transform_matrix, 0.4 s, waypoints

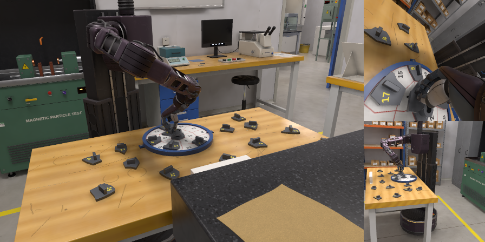R 299 -49 68, 2 14 -99, -96 -26 -5, 6, tips 13 31 104, 20 49 105, 5 49 105, -8 35 47, -18 35 43. Base. Camera 941 -823 497, -56 74 -36, 80 60 -3
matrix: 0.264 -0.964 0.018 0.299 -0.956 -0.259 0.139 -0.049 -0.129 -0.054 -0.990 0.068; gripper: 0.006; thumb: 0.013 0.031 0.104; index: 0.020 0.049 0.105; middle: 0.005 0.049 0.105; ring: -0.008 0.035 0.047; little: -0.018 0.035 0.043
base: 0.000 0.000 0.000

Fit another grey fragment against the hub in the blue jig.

matrix: 0.222 -0.975 0.012 0.300 -0.964 -0.218 0.150 -0.049 -0.143 -0.045 -0.989 0.052; gripper: 0.000; thumb: 0.014 0.041 0.101; index: 0.019 0.043 0.103; middle: 0.005 0.045 0.102; ring: -0.008 0.035 0.048
